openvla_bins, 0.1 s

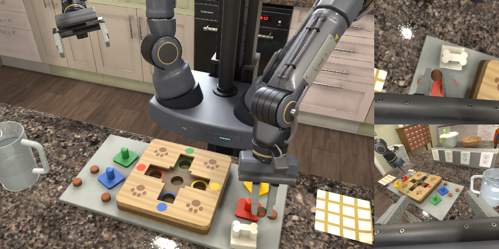R -274 -208 902, 33 82 -47, -94 28 -18, 110. L 158 177 711, -3 94 34, -99 -6 9, 20. Camera 662, -1 -78 -63

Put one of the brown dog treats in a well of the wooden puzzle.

128 128 128 128 128 128 255 112 120 136 128 134 133 0
